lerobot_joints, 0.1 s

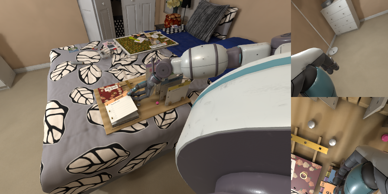R joints -42 73 52 120 92 -40 143, 544 -495 777, 72 62 -30, -19 -24 -95, 1, tips 21 47 153, 33 68 154, 9 68 155. L joints 91 44 -23 104 50 -104 27, 788 338 1074, 0 0 -100, -100 0 0, 119, tips 22 14 152, 30 -130 154, 6 -130 154. Torso joints 346. Base. Head -60 45. Camera 202 -71 1298, 35 -61 -71, -87 -50 0
{"right_j1.pos": -42.1, "right_j2.pos": 72.8, "right_j3.pos": 52.2, "right_j4.pos": 120.0, "right_j5.pos": 92.3, "right_j6.pos": -39.8, "right_j7.pos": 143.0, "right_grip.pos": 1, "right_thumb_x.pos": 21.1, "right_thumb_y.pos": 46.7, "right_thumb_z.pos": 153.0, "right_index_x.pos": 33.1, "right_index_y.pos": 68.1, "right_index_z.pos": 154.0, "right_middle_x.pos": 9.1, "right_middle_y.pos": 68.4, "right_middle_z.pos": 155.0, "left_j1.pos": 91.1, "left_j2.pos": 44.1, "left_j3.pos": -23.1, "left_j4.pos": 104.5, "left_j5.pos": 49.6, "left_j6.pos": -103.9, "left_j7.pos": 27.4, "left_grip.pos": 100, "left_thumb_x.pos": 21.5, "left_thumb_y.pos": 13.7, "left_thumb_z.pos": 151.9, "left_index_x.pos": 29.9, "left_index_y.pos": -129.6, "left_index_z.pos": 153.6, "left_middle_x.pos": 5.8, "left_middle_y.pos": -130.1, "left_middle_z.pos": 154.5, "t1.pos": 345.5, "forward.pos": 0.0, "left.pos": 0.0, "turn_left.pos": 0.0, "pan.pos": -60.1, "tilt.pos": 44.9}

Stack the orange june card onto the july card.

{"right_j1.pos": -42.1, "right_j2.pos": 72.8, "right_j3.pos": 52.2, "right_j4.pos": 120.0, "right_j5.pos": 92.3, "right_j6.pos": -39.8, "right_j7.pos": 143.1, "right_grip.pos": 3, "right_thumb_x.pos": 21.1, "right_thumb_y.pos": 45.1, "right_thumb_z.pos": 152.5, "right_index_x.pos": 33.1, "right_index_y.pos": 71.1, "right_index_z.pos": 154.0, "right_middle_x.pos": 9.1, "right_middle_y.pos": 70.4, "right_middle_z.pos": 155.0, "left_j1.pos": 91.1, "left_j2.pos": 44.2, "left_j3.pos": -23.1, "left_j4.pos": 104.4, "left_j5.pos": 49.6, "left_j6.pos": -103.9, "left_j7.pos": 27.4, "left_grip.pos": 100, "left_thumb_x.pos": 21.5, "left_thumb_y.pos": 13.7, "left_thumb_z.pos": 151.9, "left_index_x.pos": 29.9, "left_index_y.pos": -129.6, "left_index_z.pos": 153.6, "left_middle_x.pos": 5.8, "left_middle_y.pos": -130.1, "left_middle_z.pos": 154.5, "t1.pos": 345.5, "forward.pos": -0.1, "left.pos": 0.0, "turn_left.pos": 0.0, "pan.pos": -59.9, "tilt.pos": 45.0}
